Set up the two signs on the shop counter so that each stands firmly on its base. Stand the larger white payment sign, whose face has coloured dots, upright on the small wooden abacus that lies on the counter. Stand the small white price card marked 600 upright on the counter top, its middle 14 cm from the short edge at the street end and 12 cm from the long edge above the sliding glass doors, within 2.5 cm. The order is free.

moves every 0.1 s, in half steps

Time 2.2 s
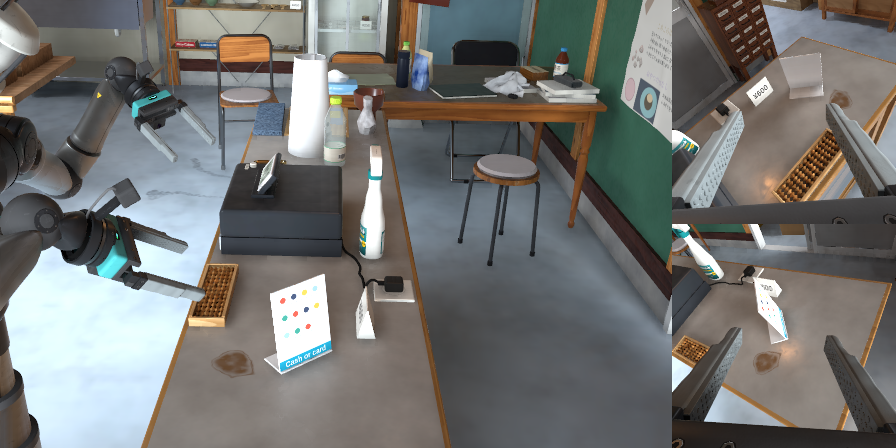C526 R454627470565554553540534415080e384628388 L437621577569546444432515428080e358650605

L500500500500500500497
L510506490498496501500
L525514473496488505497
L542524453493480508500
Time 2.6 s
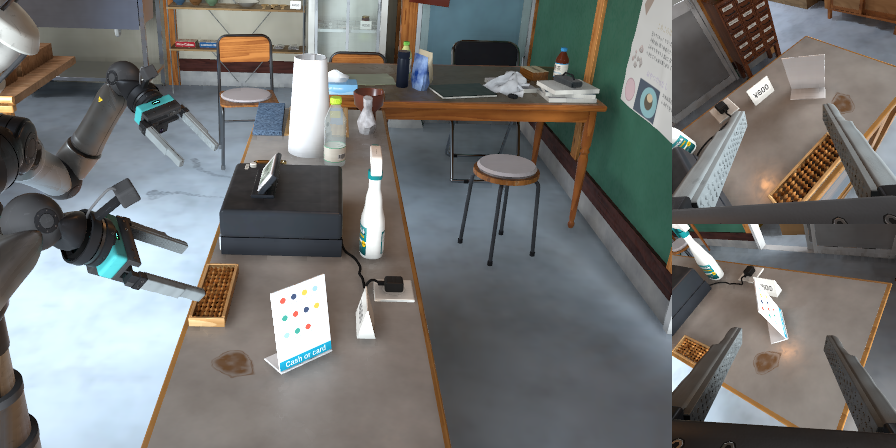C526 R454627470565555553540534415080e384628388 L441623573571547448436512424074e358650605

L554530439493474510497
L562536430491470512500
L564536426490470510497
L556532432489472508500e532446529
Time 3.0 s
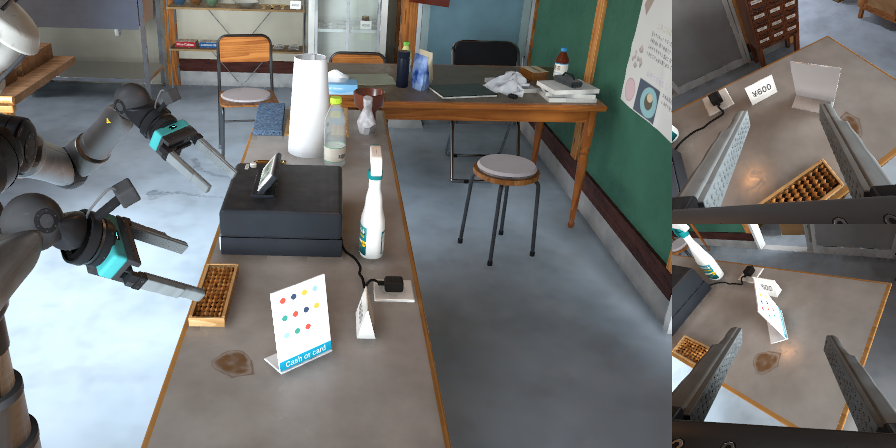C526 R454627470565555553540534415080e384628388 L454631558577551460453502412068e361645608

L544524446492478506500e535438529
L536522455495482506500
L534522462493484508500e555474503
L538522461492482506500e576526475
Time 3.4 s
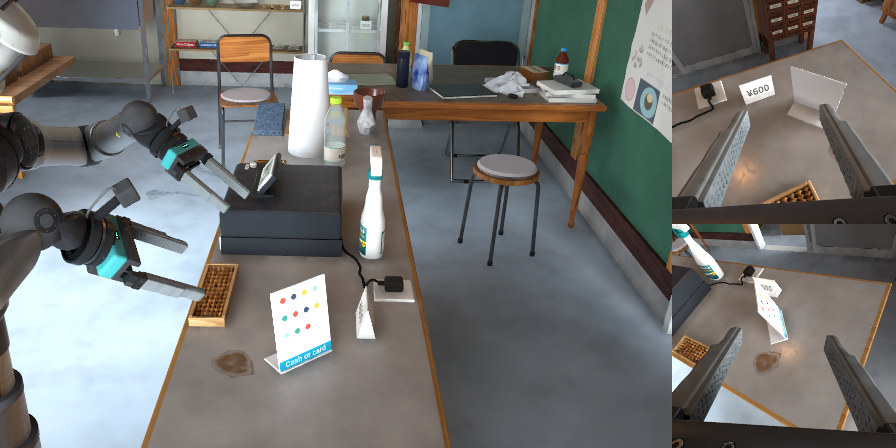C526 R454627470565554553540534415080e384628388 L462636548579553469466495406068e371634612

L542522453492480506497e595558450
L542522450493480508500e596556437
L541524451494478512497e594546429
L539526453494474515495
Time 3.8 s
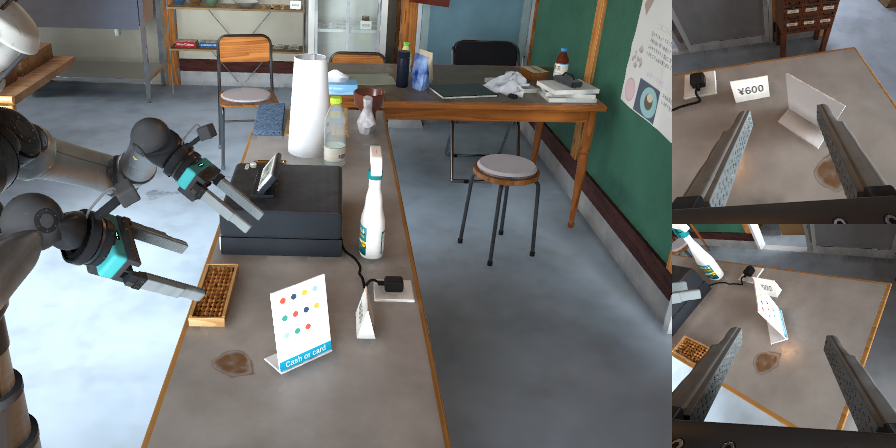C526 R454627470565554553540534415080e384628388 L471642538579558479483488402060e391646599

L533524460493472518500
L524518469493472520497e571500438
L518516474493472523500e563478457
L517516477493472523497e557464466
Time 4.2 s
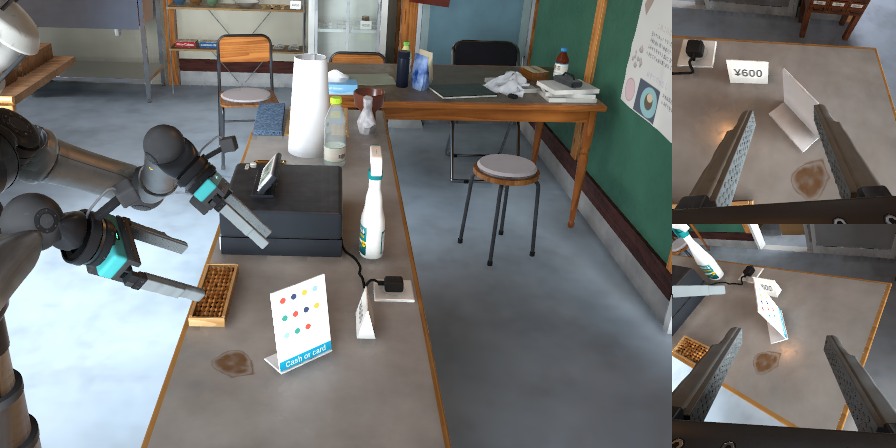C526 R454627470565555553540534415080e384628388 L476646531572569492506482402054e407646585

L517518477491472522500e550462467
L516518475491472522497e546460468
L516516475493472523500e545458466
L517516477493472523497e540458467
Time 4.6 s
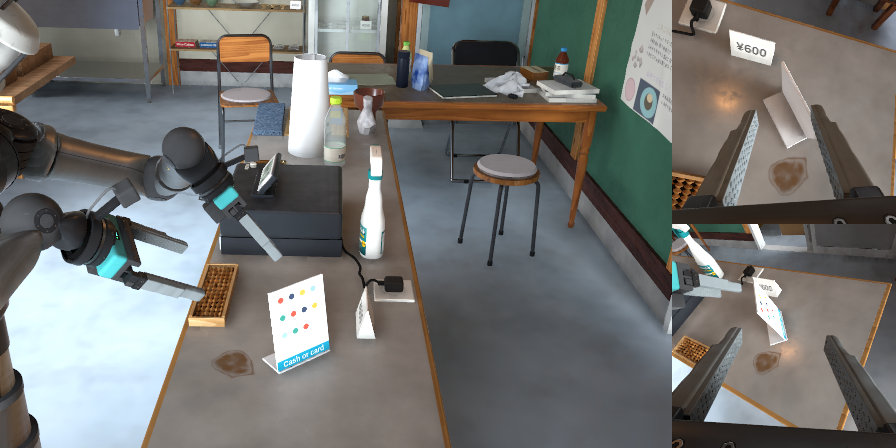C526 R454627470565554553540534415080e384628388 L480650526560580502531479407048e418638578

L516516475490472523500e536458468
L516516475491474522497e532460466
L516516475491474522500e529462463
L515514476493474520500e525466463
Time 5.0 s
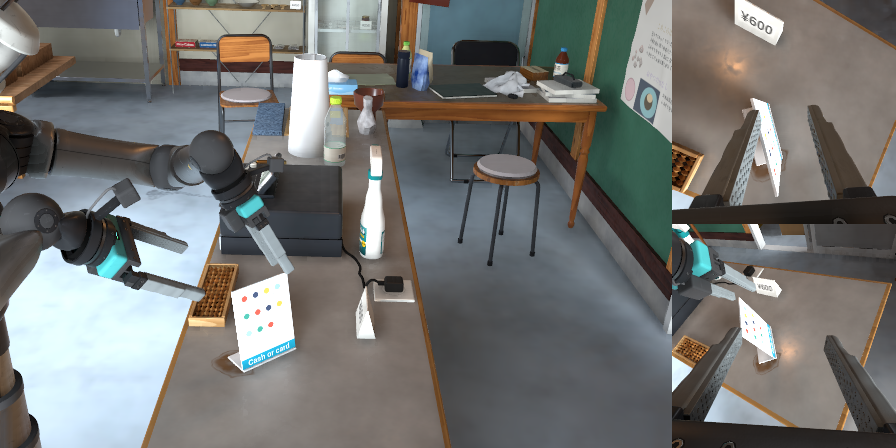C526 R454627470565554553540534415080e384628388 L484654521544589507553481417045e425629570

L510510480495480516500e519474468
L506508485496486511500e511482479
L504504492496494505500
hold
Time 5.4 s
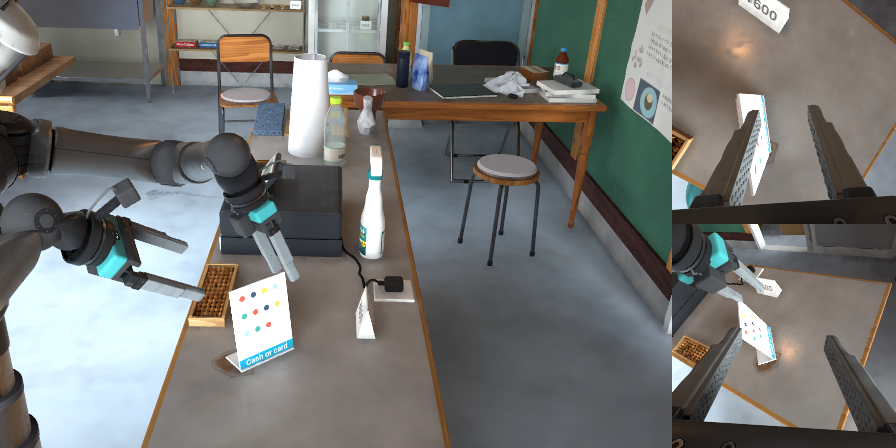C526 R454627470565554553540534415080e384628388 L485655518537593508561483423045e428625565

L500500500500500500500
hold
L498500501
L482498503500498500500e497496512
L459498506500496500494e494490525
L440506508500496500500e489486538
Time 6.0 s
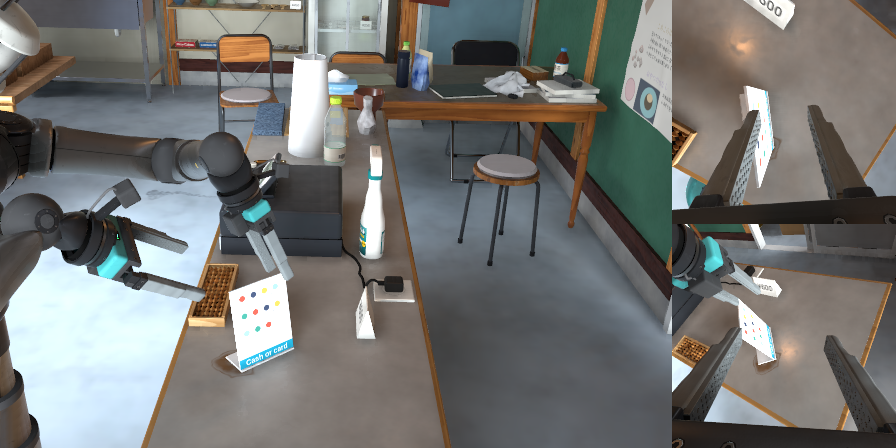C526 R454627470565554553540534415080e384628388 L481655518537592509562483424042e427624567

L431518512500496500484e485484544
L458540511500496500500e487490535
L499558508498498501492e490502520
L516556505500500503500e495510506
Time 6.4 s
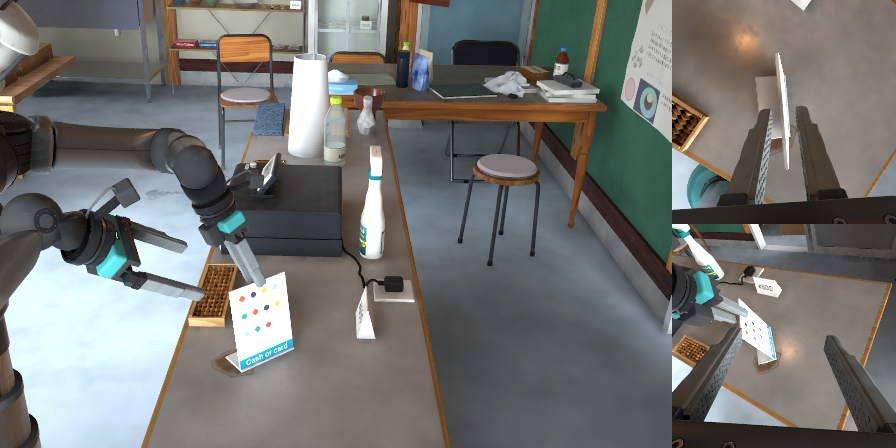C526 R453627470565554553540534415080e384628388 L473662521537592510564482425022e425622575

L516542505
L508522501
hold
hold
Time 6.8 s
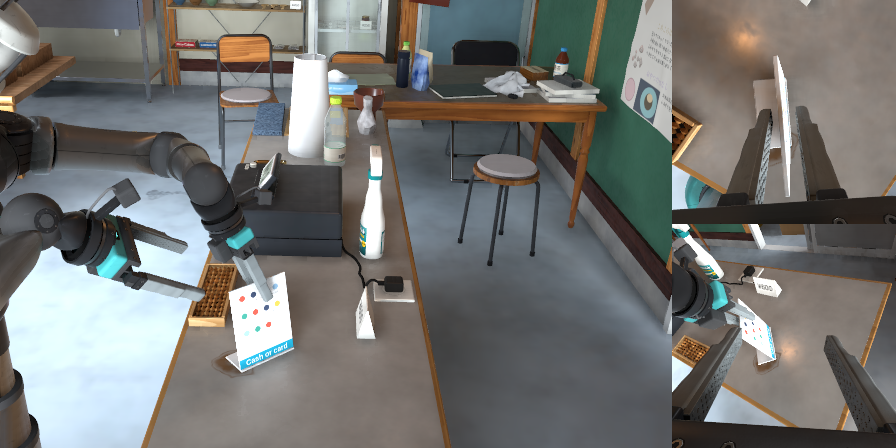C526 R454627470565555553540534415080e384628388 L475668521536593510564483425022e424624575

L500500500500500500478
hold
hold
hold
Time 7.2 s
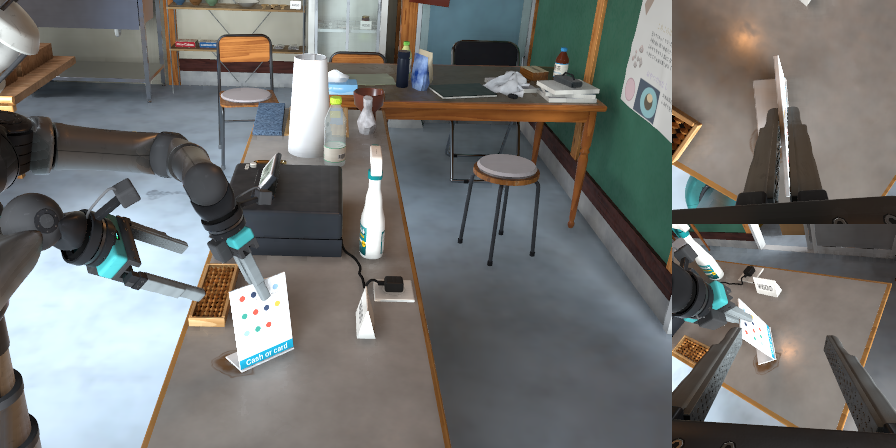C526 R454627470565554553540534415080e384628388 L475668521536593510564483425004e424624575

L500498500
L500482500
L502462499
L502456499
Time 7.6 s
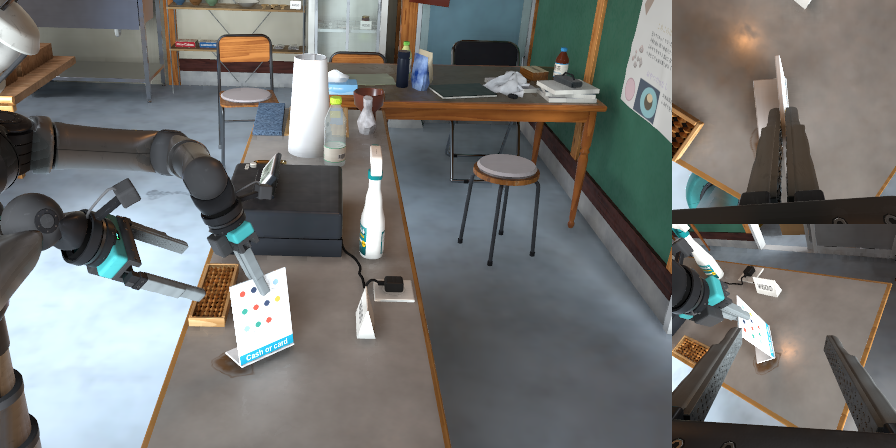C526 R454627470565554553540534415080e384628388 L475665521536593510564483425003e425622574

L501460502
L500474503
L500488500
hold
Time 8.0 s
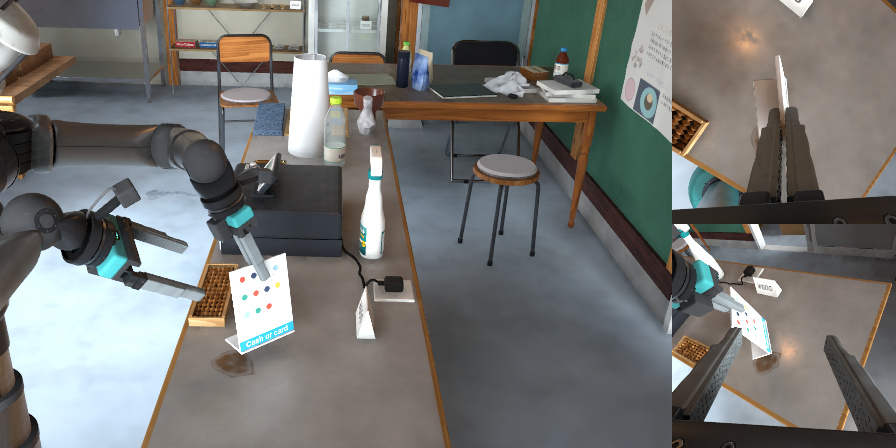C526 R454627470565554553540534415080e384628388 L475659521536593510564483425003e425619574

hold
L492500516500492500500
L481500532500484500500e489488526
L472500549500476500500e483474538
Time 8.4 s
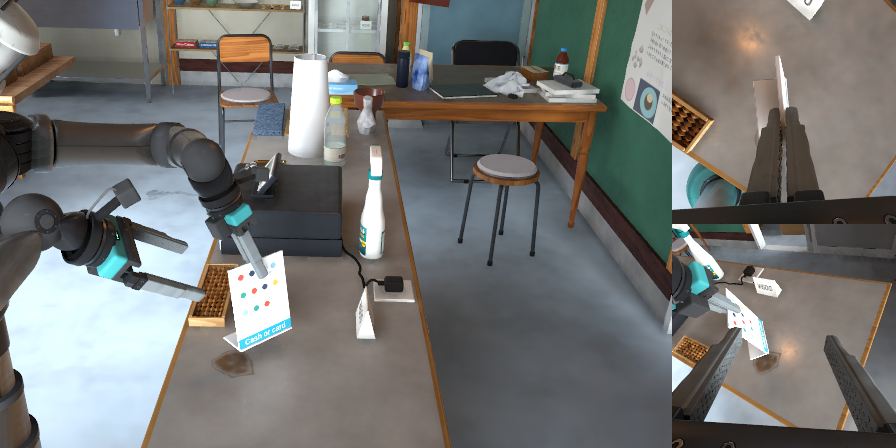C526 R454627470565554553540534415080e384628388 L473659524536593512569483429003e424618577

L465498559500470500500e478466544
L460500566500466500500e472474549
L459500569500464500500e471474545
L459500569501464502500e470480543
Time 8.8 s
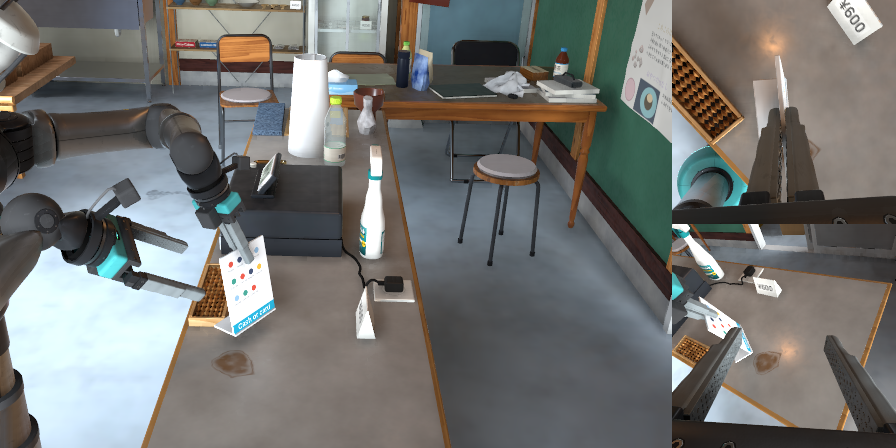C526 R454627470565554553540534415080e384628388 L465659538533592520584482448003e419612587

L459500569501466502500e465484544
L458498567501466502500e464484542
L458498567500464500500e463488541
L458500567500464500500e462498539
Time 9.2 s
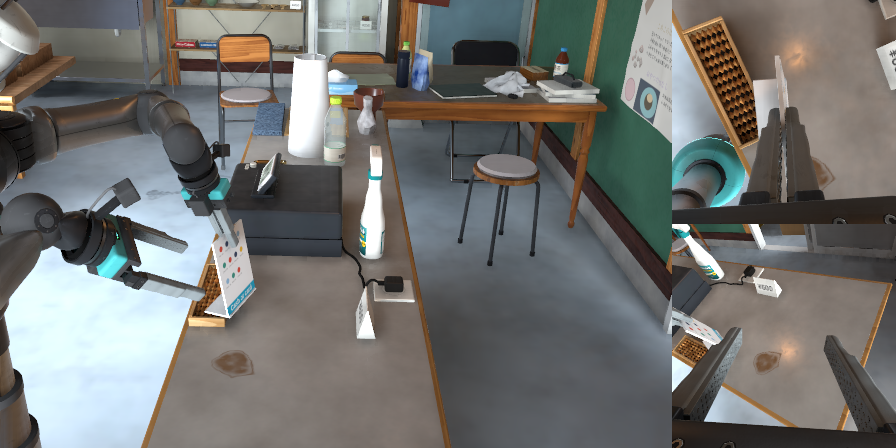C526 R454627470565554553540534415080e384628388 L456659553526593528594482472003e411609596

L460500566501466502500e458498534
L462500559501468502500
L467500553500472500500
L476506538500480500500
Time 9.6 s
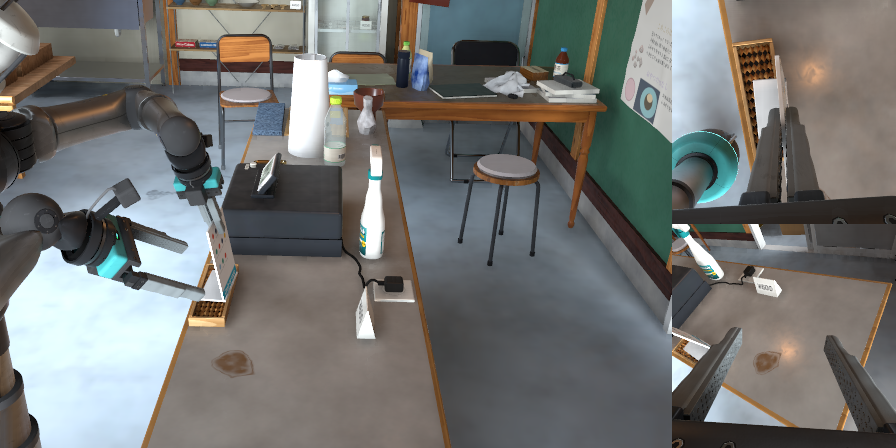C526 R454627470565554553540534415080e384628388 L448659566518593533598482496003e402609603

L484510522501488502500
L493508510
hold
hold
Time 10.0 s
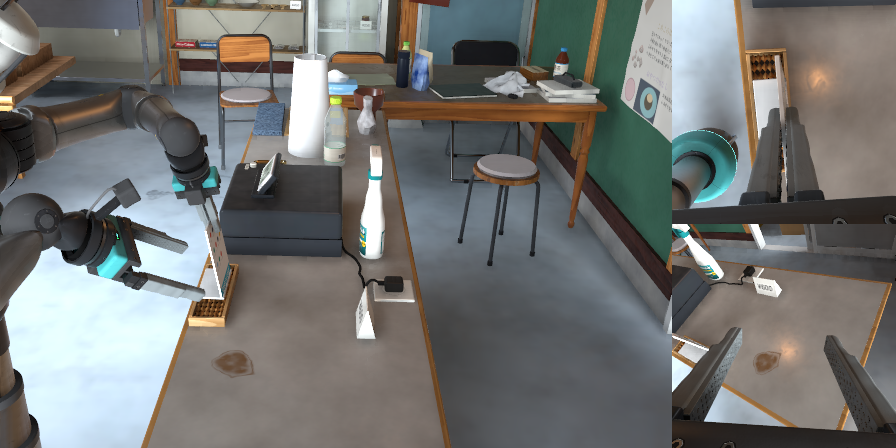C526 R454627470565554553540534415080e384628388 L445660570516593534599483501003e400610605

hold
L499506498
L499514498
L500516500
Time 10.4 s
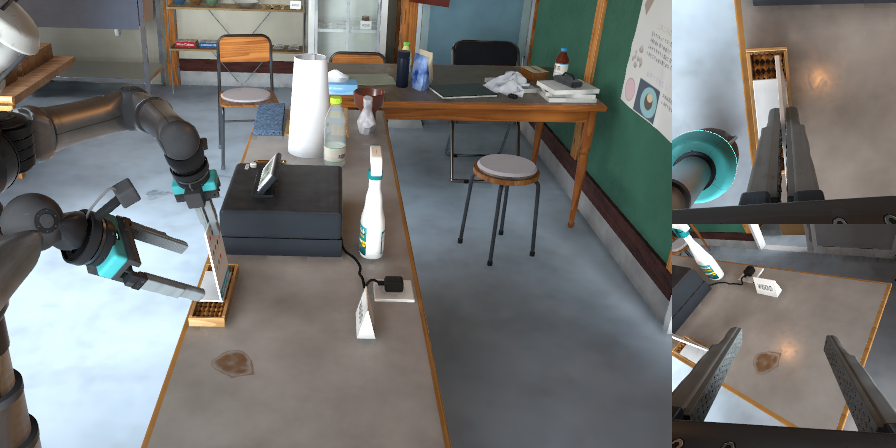C526 R454627470565554553540534415080e384628388 L445662569515593534599483501003e400610605

L500512500499500498521
L500506500
hold
hold
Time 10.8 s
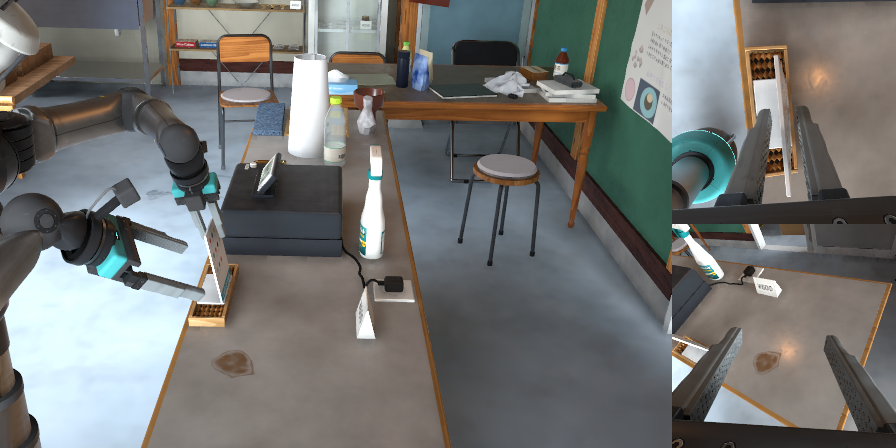C526 R454627470565554553540534415080e384628388 L445664570516593534598483501024e399611605

hold
hold
L497478492500500500504
L494454482500500500508
L501436472499500498500e521464484
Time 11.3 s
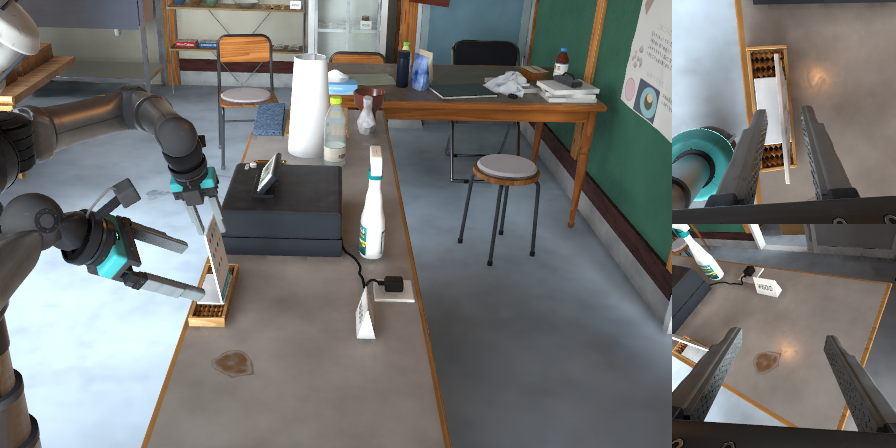C526 R454627470565555553540534415080e384628388 L445659568516593534598483501032e401610604

L517436467496500498504e524452482
L550472467485500494500e521470481
L581516471477498490504e518502487
L597538476473498488500e514520492
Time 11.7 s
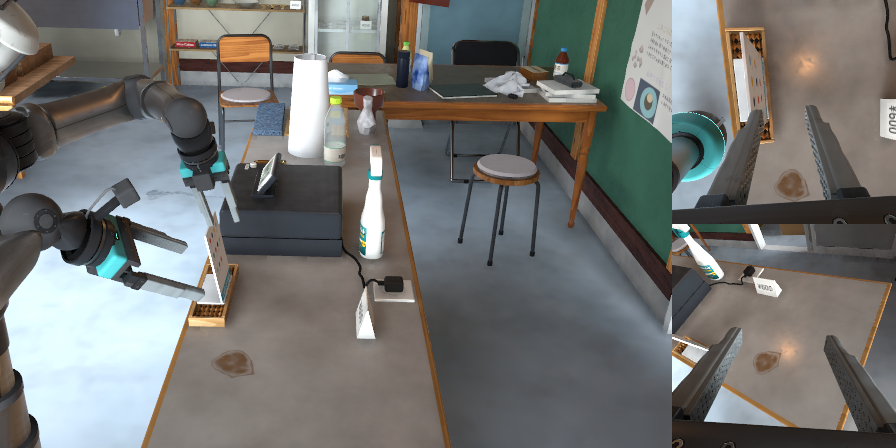C526 R454627470565554553540534415080e384628388 L455653561520595525598478503040e405604601

L599544478474500485504e516522488
L600546477474500485500
L599546478475500487504
L601544478474500485500
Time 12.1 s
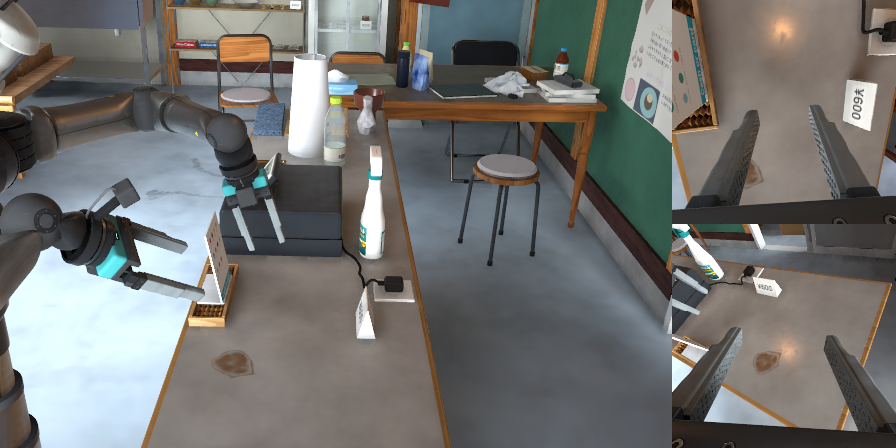C526 R454627470565554553540534415080e384628388 L476662556529595506595471509048e410609597

L601546478474498485504
L601544478474498485500
L599544478474500485504
L595542480475500487500
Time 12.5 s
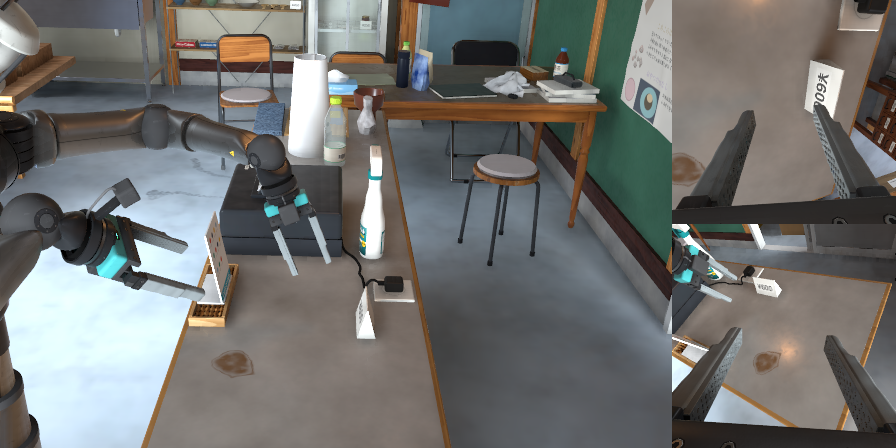C526 R454627470565555553540534415080e384628388 L498671551538592488592464516056e416616590

L588538483478498487500
L569530485482498489500
L546522491488500491500
L523512497
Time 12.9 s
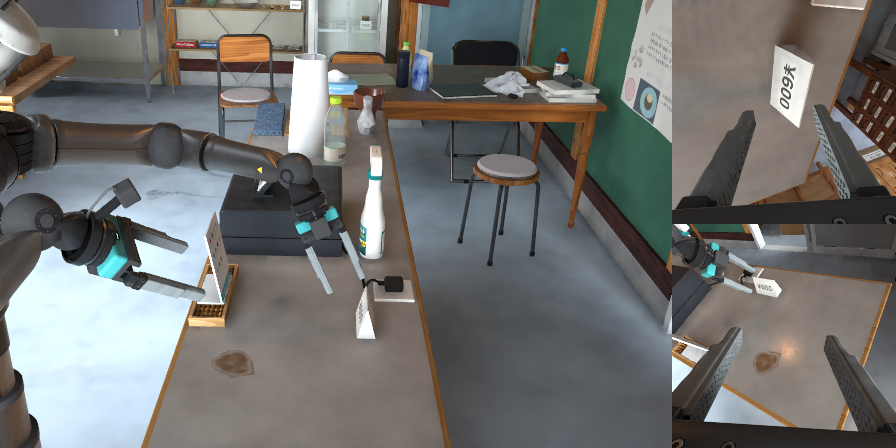C526 R454627470565555553540534415080e384628388 L513677548544586477589460522056e422622581

L507506500
hold
hold
L513520498
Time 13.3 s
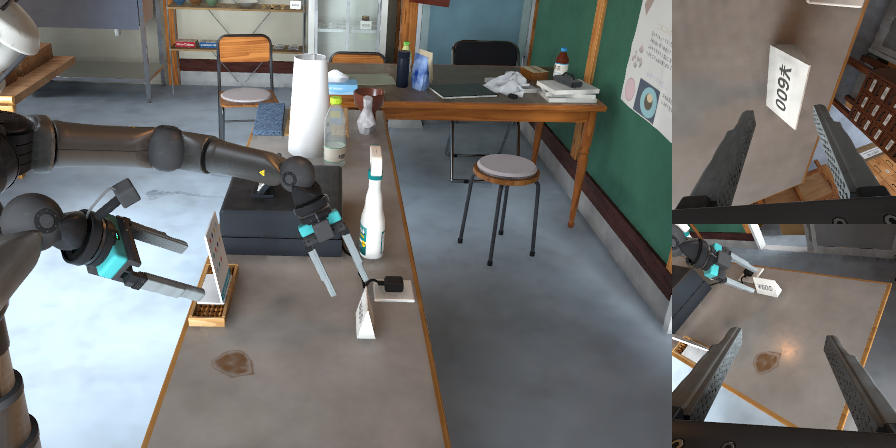C526 R454627470565554553540534415080e384628388 L514678548545586476589459522056e422623580

L527540492500498500497
L530550487
L529550488500500500496
L524542489
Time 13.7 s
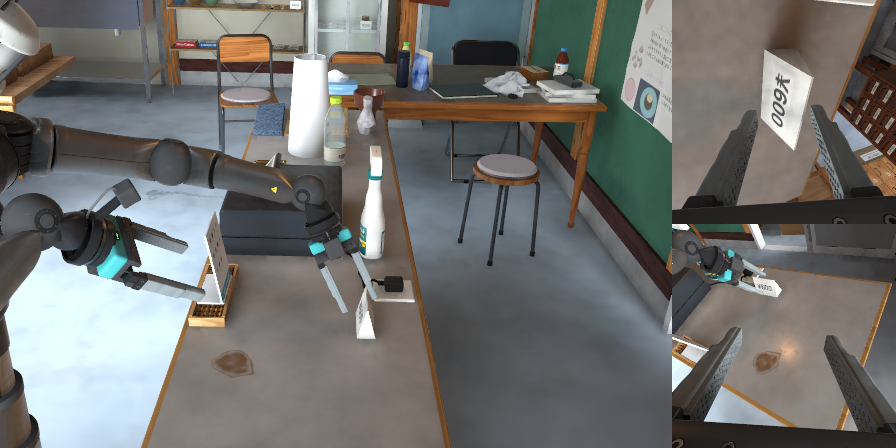C526 R454627470565555553540534415080e384628388 L520687546545586476589460522051e426627568

L518534491
L511518494
L504506499
hold
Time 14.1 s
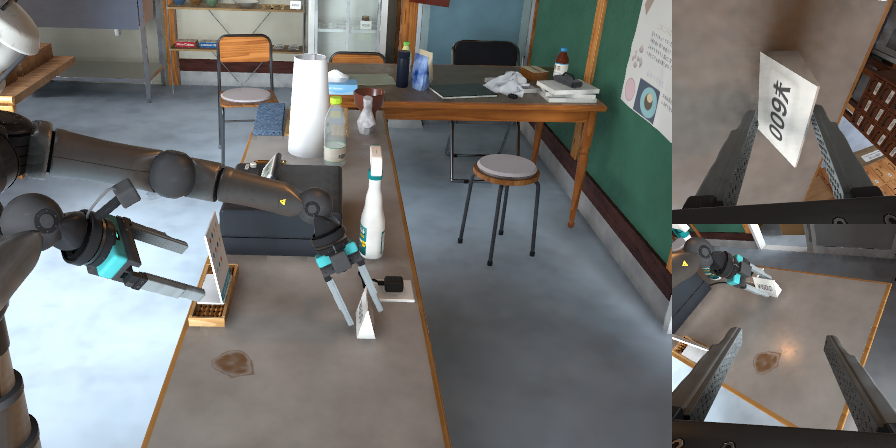C526 R454627470565554553540534415080e384628388 L522692545545586476589460522051e429628559

L500498500499500498460
L500498500500500500460
L500502503500498500460
L500500497500500500461
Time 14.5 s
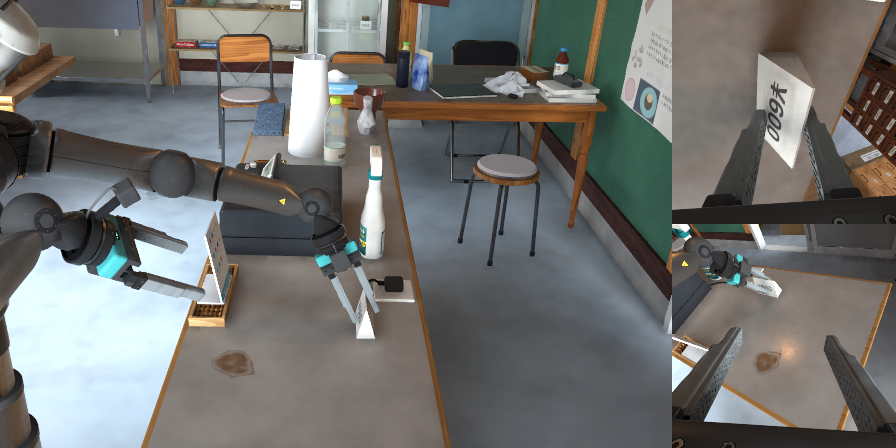C526 R454627470565554553540534415080e384628388 L522691545546586476588459523031e428628560

hold
hold
L500500500
L500482500
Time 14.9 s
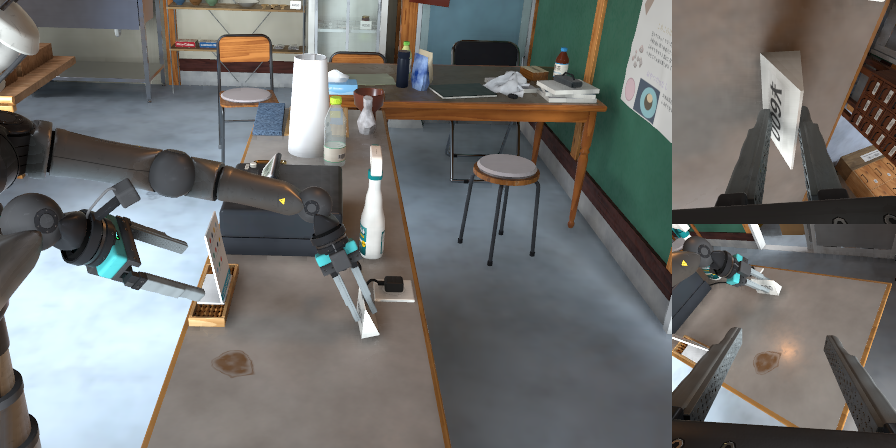C526 R454627470565554553540534415080e384628388 L522691545545586476589459522023e428628560

L500460500
L501454502
L500460500
L500476500
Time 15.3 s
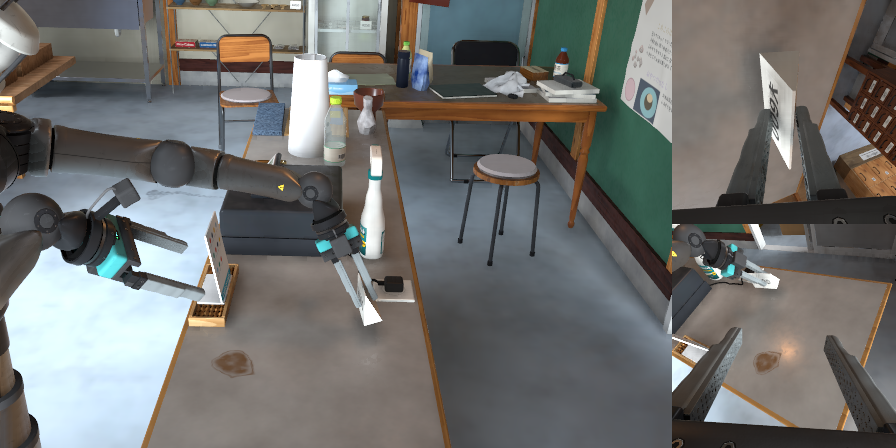C526 R454627470565554553540534415080e384628388 L522683545545586476589459522023e428624565

hold
hold
hold
L485500484500500503500
